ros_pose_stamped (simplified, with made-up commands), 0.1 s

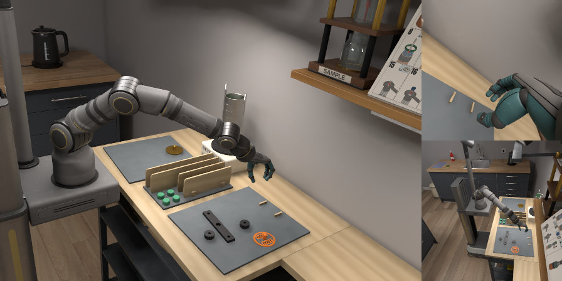R 551 -355 994, 14 -4 -99, 95 -26 15, 32, tips 13 17 104, 20 61 105, 6 61 105. Base. Camera -255 -1155 1663, 54 72 -44, 82 -56 8
pose: {position: {x: 0.5510, y: -0.3550, z: 0.9938}, orientation: {x: 0.793, y: 0.604, z: 0.042, w: 0.060}}
gripper: {position: 0.0316}
thumb: {thumb_x: 0.0127, thumb_y: 0.0172, thumb_z: 0.1043}
index: {index_x: 0.0200, index_y: 0.0614, index_z: 0.1053}
middle: {middle_x: 0.0056, middle_y: 0.0614, middle_z: 0.1049}
base: {forward: 0.0000, left: 0.0000, turn_left: 0.000}

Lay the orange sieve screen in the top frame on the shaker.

pose: {position: {x: 0.5263, y: -0.4105, z: 0.9595}, orientation: {x: 0.801, y: 0.594, z: 0.042, w: 0.060}}
gripper: {position: 0.0321}
thumb: {thumb_x: 0.0129, thumb_y: 0.0170, thumb_z: 0.1044}
index: {index_x: 0.0200, index_y: 0.0621, index_z: 0.1053}
middle: {middle_x: 0.0056, middle_y: 0.0616, middle_z: 0.1049}
base: {forward: 0.0001, left: 0.0000, turn_left: 0.000}
